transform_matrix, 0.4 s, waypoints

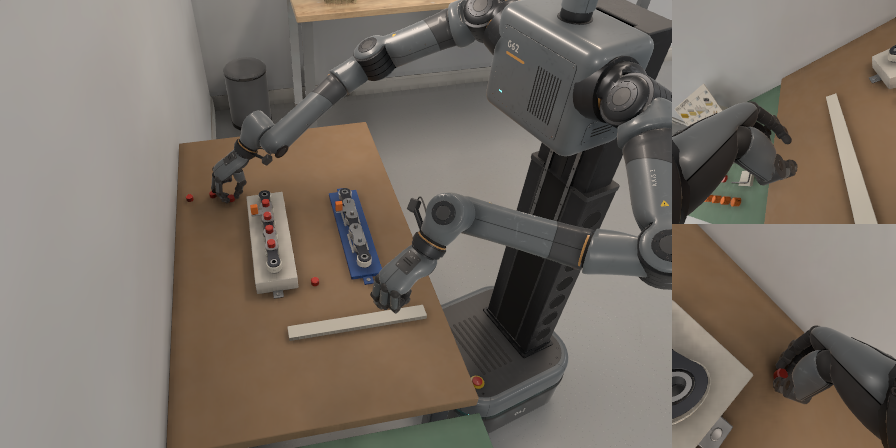R 719 -418 17, 0 -2 -100, 99 -11 0, 10, tips 17 36 122, 25 63 124, 6 62 124, -13 40 64. L 561 200 155, 1 0 -100, -99 -17 -1, 13, tips 16 -26 123, 25 -67 125, 6 -44 75, -13 -40 66. Base. Camera 942 764 1012, -30 -66 -69, -90 43 -2
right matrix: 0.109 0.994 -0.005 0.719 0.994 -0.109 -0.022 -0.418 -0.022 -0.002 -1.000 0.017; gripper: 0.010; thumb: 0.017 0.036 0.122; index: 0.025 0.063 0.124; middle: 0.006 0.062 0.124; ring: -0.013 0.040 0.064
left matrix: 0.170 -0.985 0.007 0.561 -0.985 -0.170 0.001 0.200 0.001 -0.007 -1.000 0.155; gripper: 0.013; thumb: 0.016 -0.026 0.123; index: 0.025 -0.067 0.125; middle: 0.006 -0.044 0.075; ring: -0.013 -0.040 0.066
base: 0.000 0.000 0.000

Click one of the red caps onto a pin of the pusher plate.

right matrix: 0.079 0.997 -0.005 0.714 0.997 -0.079 -0.022 -0.414 -0.022 -0.003 -1.000 0.052; gripper: 0.000; thumb: 0.019 0.050 0.117; index: 0.024 0.052 0.121; middle: 0.006 0.052 0.121; ring: -0.013 0.040 0.059
left matrix: 0.170 -0.985 0.007 0.560 -0.985 -0.170 0.001 0.200 0.001 -0.007 -1.000 0.155; thumb: 0.016 -0.026 0.124; index: 0.025 -0.066 0.125; middle: 0.006 -0.043 0.075; ring: -0.013 -0.040 0.067
